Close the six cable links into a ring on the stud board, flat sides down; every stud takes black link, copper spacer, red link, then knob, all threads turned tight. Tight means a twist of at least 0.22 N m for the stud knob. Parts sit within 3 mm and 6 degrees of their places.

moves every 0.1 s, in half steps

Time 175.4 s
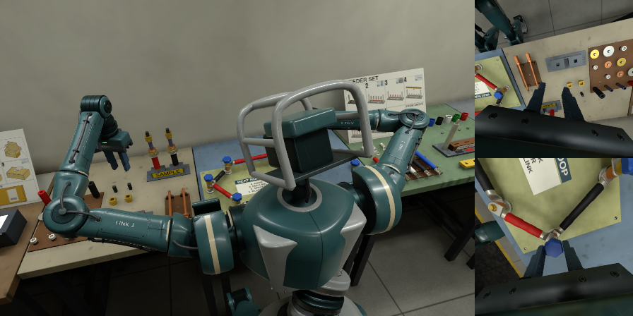C539 R557684461499600501492499600034e631628441 L400643423500600499403500523033e398621356

R499510502
R500508500
hold
R498502501500500500500
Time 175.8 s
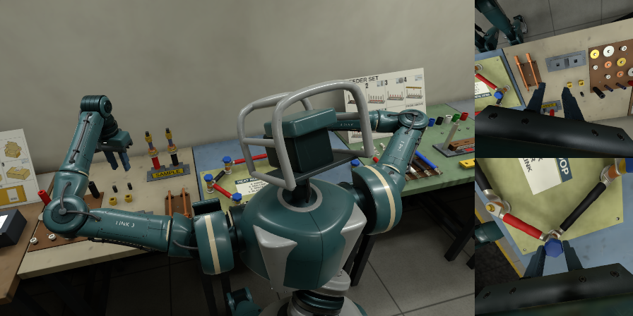C539 R557686461499600500492500600034e630628441 L400643423500600499403500523033e398621356

hold
R500500500
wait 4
R500500500500500500513
hold
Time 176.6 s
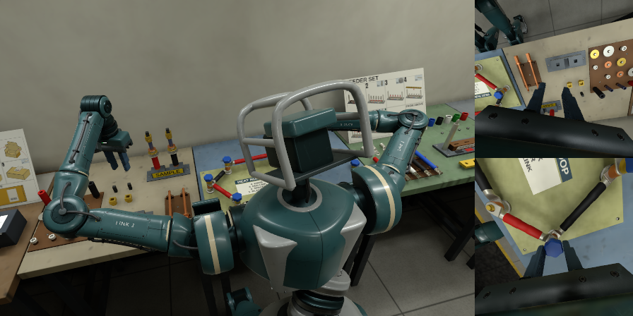C539 R557686461499600500492500600037e630628441 L400643423500600499403500523033e398621356

hold
hold
R499490502
R500472506
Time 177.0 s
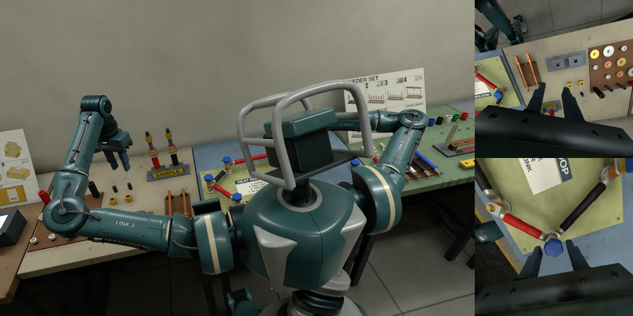C539 R557685461499600500492500600047e630628441 L400643423500600499403500523033e398621356

R511462512
R532468520500502500500
R559490526500510500500
R586512534500522500500
